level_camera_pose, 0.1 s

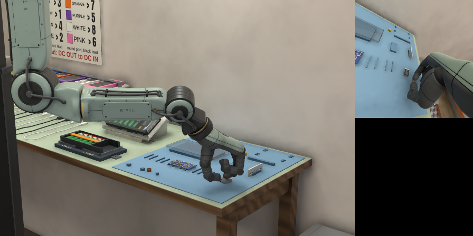R 117 575 1400, 3 100 1, 92 -3 40, 0, tips 22 42 128, 25 70 131, 8 53 84, -13 48 76. Camera 596, 0 28 96, 100 0 0
R529644600503600501592497540000t500500500i500500500m500500500r500500500

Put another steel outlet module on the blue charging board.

R524639608502600502589497546000t501505498i501495498m500500497r500501497
